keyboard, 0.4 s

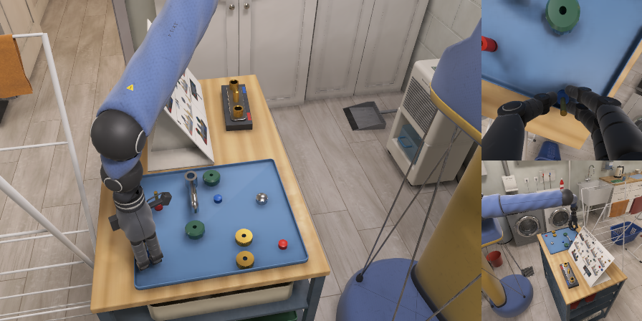R -221 808 545, 0 100 0, 51 0 -86, 11, tips 0 -19 176, 15 15 178, -15 14 178. Camera 837, 0 69 73, 100 0 0

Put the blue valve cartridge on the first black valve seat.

> r2 x11 thumb 0 2 0 index 0 -1 0
